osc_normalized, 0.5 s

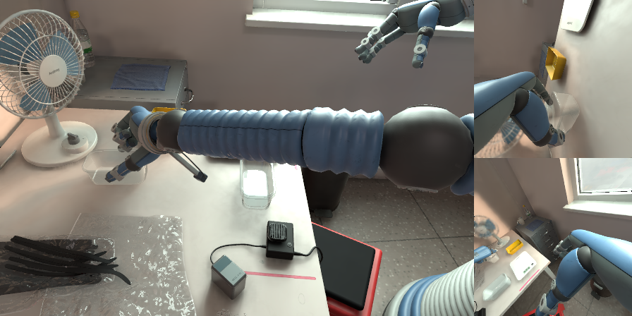R 673 -15 277, 0 73 -68, 96 -20 -21, 154, tips 26 -17 196, 37 167 199, 7 168 200, -22 168 194. L 1006 697 71, 51 53 -68, -72 70 0, 56, tips 27 -18 198, 26 -130 200, 11 -70 111, -18 -65 98. Camera 341 956 672, 51 -55 -66, -70 -71 5

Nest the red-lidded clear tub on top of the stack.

[-0.002, -0.004, 0.002, 0.000, 0.000, 0.000, -1.00, 0.000, 0.000, 0.000, 0.000, 0.000, 0.000, 0.000, 0.000, 0.000, 0.000, 0.000, 0.000, -0.134, -0.150, 0.435, -0.011, 0.021, 0.192, 0.46, 0.000, 0.000, 0.000, 0.000, 0.000, 0.000, 0.000, -0.005, -0.029, -0.006, -0.018, -0.029]
